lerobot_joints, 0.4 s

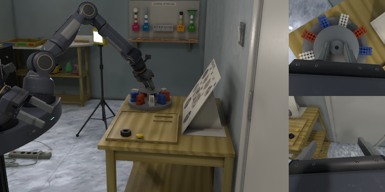R joints 30 -8 -14 140 83 38 41, 374 -305 248, 82 27 -50, 31 -95 0, 110. L joints 46 35 14 92 98 -32 84, 482 586 100, 28 47 -84, 86 -51 0, 36. Torso joints 536. Base. Camera 879 -1098 591, -24 92 -30, 97 25 0
{"right_j1.pos": 30.1, "right_j2.pos": -8.3, "right_j3.pos": -13.8, "right_j4.pos": 140.3, "right_j5.pos": 83.2, "right_j6.pos": 37.7, "right_j7.pos": 40.5, "right_grip.pos": 100, "left_j1.pos": 46.3, "left_j2.pos": 35.0, "left_j3.pos": 14.4, "left_j4.pos": 91.6, "left_j5.pos": 97.9, "left_j6.pos": -32.0, "left_j7.pos": 83.9, "left_grip.pos": 33, "t1.pos": 536.3, "forward.pos": 0.0, "left.pos": 0.0, "turn_left.pos": 0.0}

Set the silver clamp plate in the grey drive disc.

{"right_j1.pos": 30.1, "right_j2.pos": -8.3, "right_j3.pos": -13.8, "right_j4.pos": 140.3, "right_j5.pos": 83.2, "right_j6.pos": 37.8, "right_j7.pos": 40.5, "right_grip.pos": 100, "left_j1.pos": 45.9, "left_j2.pos": 36.5, "left_j3.pos": 13.2, "left_j4.pos": 91.7, "left_j5.pos": 95.2, "left_j6.pos": -31.0, "left_j7.pos": 86.9, "left_grip.pos": 24, "t1.pos": 536.4, "forward.pos": -0.1, "left.pos": 0.1, "turn_left.pos": 0.0}
